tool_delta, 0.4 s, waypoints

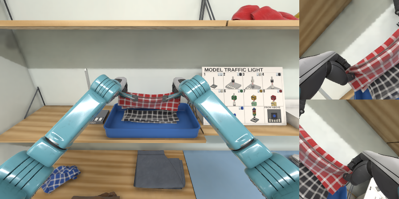R 121 254 574, 0 83 55, 0 -55 83, 1, tips 16 39 123, 21 55 124, 4 55 125. L -118 253 574, -1 83 55, 0 55 -83, 2, tips 16 -40 123, 21 -56 125, 4 -57 124. Base. Head 0 26. Camera 1577, 0 43 90, 100 0 0

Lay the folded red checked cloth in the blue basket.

R500506578507500501499t500510496i499493497m500497499 L501494579493500501498t500490496i500508497m500502499
